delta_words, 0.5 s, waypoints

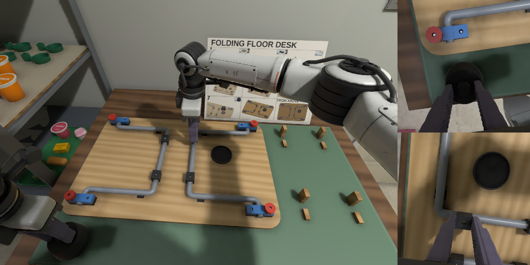R -16 467 414, 1 100 0, -6 0 -100, 27. L -314 468 113, 0 100 0, 100 0 -6, 37. Base. Camera 540, 0 74 67, 100 0 0

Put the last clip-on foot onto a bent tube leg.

R down 20 tipaway 0 close 11 L down 4 tipaway 0 B500500500
